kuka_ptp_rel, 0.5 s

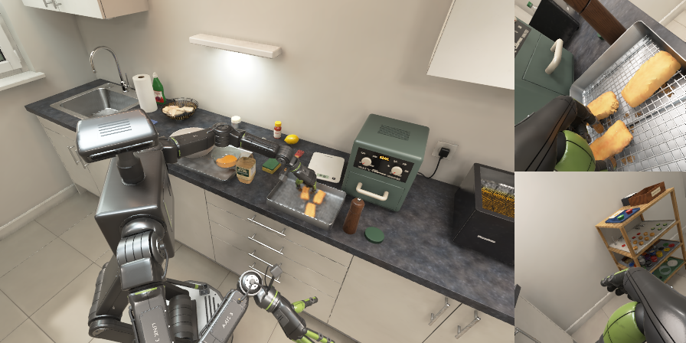R joints 9 61 -20 128 -8 -90 152, 487 -421 109, 90 -4 -43, -4 -100 0, 96, tips 15 -12 123, 21 106 124, 4 106 126, -13 107 121, -27 101 104. L joints 84 29 -92 68 69 -48 10, 672 154 37, 12 17 -98, -84 54 -1, 23, tips 15 -20 124, 15 -73 126, 6 -43 74, -10 -41 65, -21 -39 59. Torso joints 442. Base. Camera 233 -702 911, 18 75 -63, 97 -23 1

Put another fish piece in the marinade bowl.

L: GRIP(30.4)
L: SET_thumb({thumb_x 0.5, thumb_y 1.3, thumb_z -0.4})
L: SET_index({index_x -0.3, index_y -0.3, index_z 0.1})
